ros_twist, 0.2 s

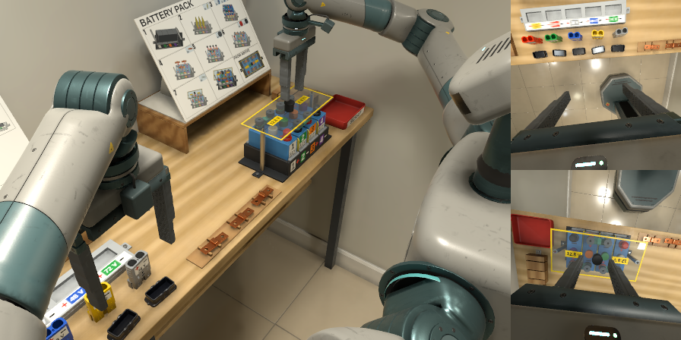R 582 -440 196, -1 0 -100, 8 100 0, 60. L 451 287 292, 0 0 -100, 0 -100 0, 128. Base. Camera 81 565 803, 41 -67 -62, -85 -53 0

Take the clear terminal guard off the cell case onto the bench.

right_twist: {linear: {x: 0.010, y: 0.008, z: -0.052}, angular: {x: 0.00, y: 0.00, z: 0.04}}
right_gripper: {position: 0.048}
left_twist: {linear: {x: 0.000, y: 0.000, z: 0.000}, angular: {x: 0.00, y: 0.00, z: 0.00}}
left_gripper: {position: 0.128}
cmd_vel: {linear: {x: 0.000, y: 0.000}, angular: {z: 0.00}}
